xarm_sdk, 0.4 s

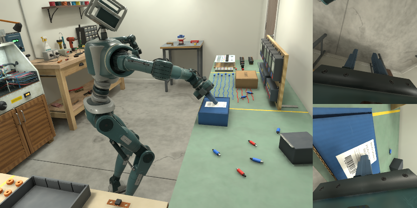R 477 -481 87, 48 -49 -73, 52 -51 68, 0. L 374 350 181, 26 -1 -97, 48 87 12, 40. Base. Camera -319 -1437 607, 38 84 -39, 89 -44 -8
right.set_servo_cartesian([476.8, -481.0, 86.5, 136.9, 0.3, 45.0])
right.set_gripper_position(0)
left.set_servo_cartesian([373.7, 350.4, 181.1, 172.9, 13.0, 149.7])
left.set_gripper_position(311)
base.move(0.0, 0.0, 0.0)

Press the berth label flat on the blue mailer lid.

right.set_servo_cartesian([491.1, -496.4, 97.4, 137.5, 0.4, 45.1])
left.set_servo_cartesian([374.5, 349.8, 180.7, 172.9, 12.9, 149.7])
base.move(0.2, 0.0, 0.0)
